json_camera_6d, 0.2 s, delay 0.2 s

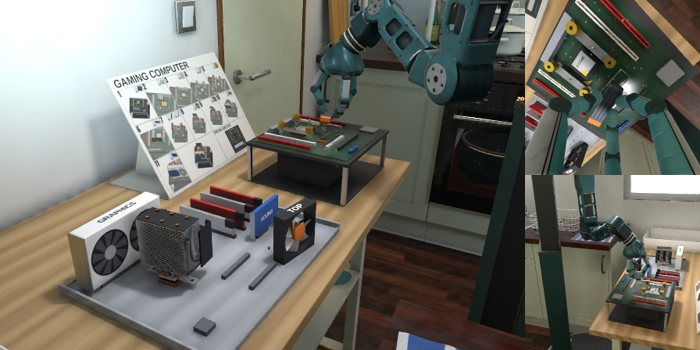R 173 -155 1106, -9 88 46, 93 25 -29, 20, tips 0 -26 153, 13 7 151, -13 8 150. Base. Camera 488, 0 -91 -41
{"arm": {"position": [0.173, -0.155, 1.106], "rotation": [0.369, -0.402, 0.838, 0.925, 0.246, -0.289], "gripper": 0.020, "thumb": [0.000, -0.026, 0.153], "index": [0.013, 0.007, 0.151], "middle": [-0.013, 0.008, 0.150]}, "base": [0.000, 0.000, 0.000]}

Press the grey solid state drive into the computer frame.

{"arm": {"position": [0.179, -0.123, 1.130], "rotation": [0.534, -0.361, 0.765, 0.846, 0.236, -0.478], "gripper": 0.005, "thumb": [0.000, -0.009, 0.146], "index": [0.009, -0.003, 0.147], "middle": [-0.012, -0.002, 0.148]}, "base": [0.000, 0.000, 0.000]}
